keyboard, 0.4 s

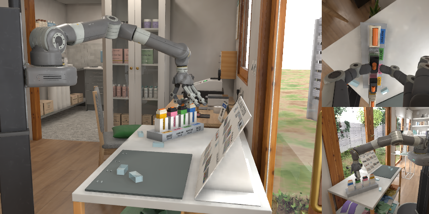R 123 280 1702, 5 100 -3, 72 -6 -69, 20, tips 0 -23 158, 30 121 160, 0 21 160, -30 122 159. Base. Camera 438, 0 17 99, 100 -1 0

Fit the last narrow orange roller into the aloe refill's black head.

> r10 z2 index 0 2 -1
